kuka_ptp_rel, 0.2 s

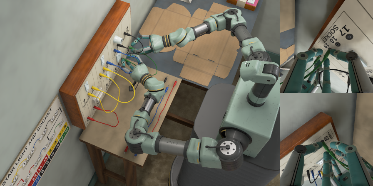R joints 58 58 -70 113 23 -30 -49, 627 -205 201, 84 47 -27, -54 73 -42, 25, tips 0 -21 147, 18 10 147, -18 10 147. L joints 74 12 -96 99 10 -69 3, 630 -125 201, 85 -49 -18, 52 80 29, 24, tips 0 20 146, 18 -10 147, -17 -9 147. Torso joints 365. Base. Camera 155 766 1660, 20 -45 -87, -91 -41 0

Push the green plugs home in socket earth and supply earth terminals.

R: PTP_REL {A1 0.01, A2 0.00, A3 -0.02, A4 -0.08, A5 0.00, A6 0.09, A7 -0.04}
R: GRIP(25.2)
L: PTP_REL {A1 -0.01, A2 -0.04, A3 0.00, A4 -0.09, A5 0.00, A6 0.05, A7 -0.02}
L: GRIP(20.5)
L: SET_thumb({thumb_x 0.0, thumb_y -0.1, thumb_z 1.0})
L: SET_middle({middle_x 1.0, middle_y 0.3, middle_z -0.5})
